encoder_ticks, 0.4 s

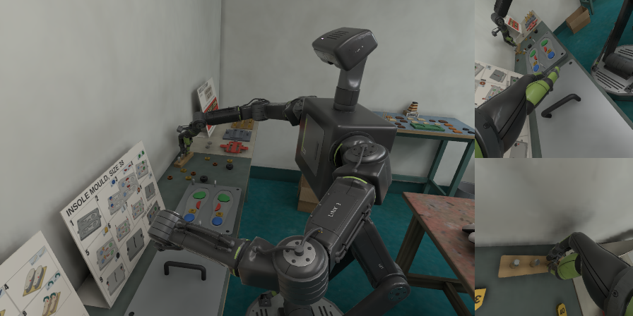R joints 54 65 -63 63 48 -55 59, 527 -612 46, -2 -1 -100, 64 -77 -1, 3, tips 15 37 124, 24 54 126, 6 56 126, -10 40 62, -21 40 56. L joints 69 48 -79 85 112 -70 -74, 464 182 82, 0 -1 -100, 21 98 -1, 0, tips 65 -95 79, 23 -80 105, 5 -84 111, -13 -78 106, -31 -68 91. Torso joints 434. Base. Camera 417 799 699, -10 -89 -44, -99 9 5
2658,2788,1329,2769,2589,1421,2719,3,15,37,124,24,54,126,6,56,126,-10,40,62,-21,40,56,2829,2592,1151,3017,3323,1248,1207,0,65,-95,79,23,-80,105,5,-84,111,-13,-78,106,-31,-68,91,434,0,0,2048

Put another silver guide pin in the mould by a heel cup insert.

2688,2827,1349,2884,2590,1338,2724,0,16,45,122,23,49,124,6,51,124,-10,41,59,-21,41,54,2829,2592,1151,3017,3323,1248,1206,0,65,-96,79,23,-80,105,4,-85,111,-13,-78,106,-32,-69,91,434,0,0,2048
